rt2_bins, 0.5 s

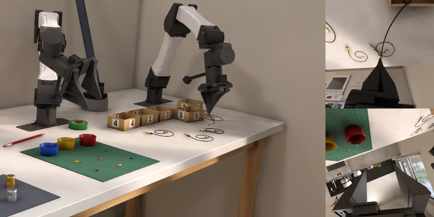R 280 -334 125, 86 25 -43, -20 96 18, 75. L 436 96 73, 28 -10 -96, 36 93 1, 0. Camera 1324 -1508 471, -54 81 -22, 81 57 9

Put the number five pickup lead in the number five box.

0 128 128 128 128 128 128 0 101 154 178 127 122 104 255
